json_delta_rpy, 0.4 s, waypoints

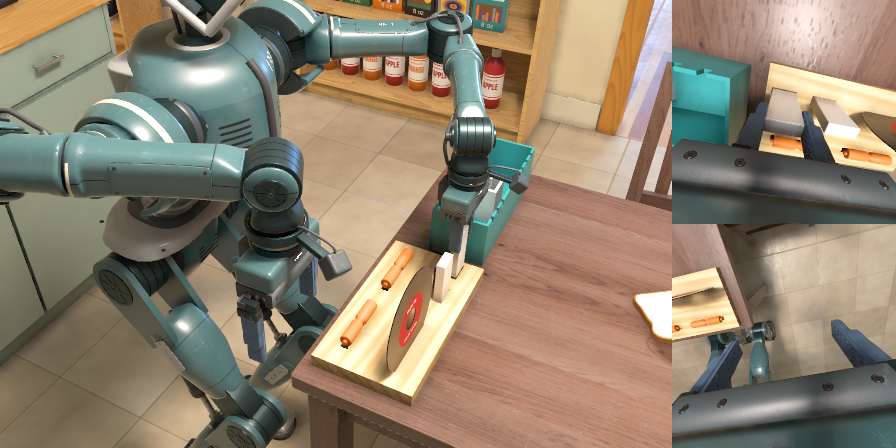R 389 -357 298, 0 0 -100, 0 -100 0, 110. L 467 108 107, 1 0 -100, -3 -100 0, 39. Base. Camera 728 -871 929, -36 69 -62, 89 46 -1

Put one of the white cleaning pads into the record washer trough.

{"right": {"position": {"x": -0.1, "y": 0.0, "z": 0.0}}, "left": {"position": {"x": -1.1, "y": 21.1, "z": 77.5}, "rotation": {"roll": 0.1, "pitch": 0.1, "yaw": 0.0}, "grip": 0.30}, "base": {"forward": -0.1, "left": 0.0, "turn_left": 0.0}}
